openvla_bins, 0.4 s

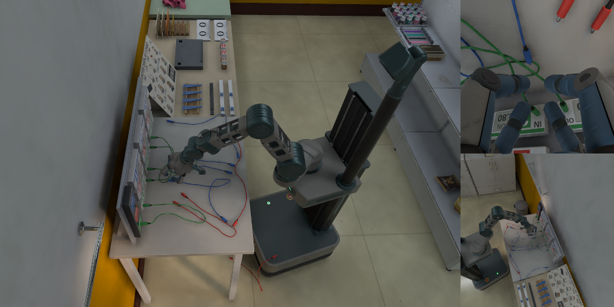R -262 86 1541, -49 41 77, -79 15 -59, 32, tips 0 -26 158, 26 0 157, 0 26 158, -26 0 158. Base. Camera 2189, 4 -61 -79

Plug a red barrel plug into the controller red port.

147 184 92 121 158 144 52 128 128 128 128 128 128 128 128 128 128 128 128 128 128 128
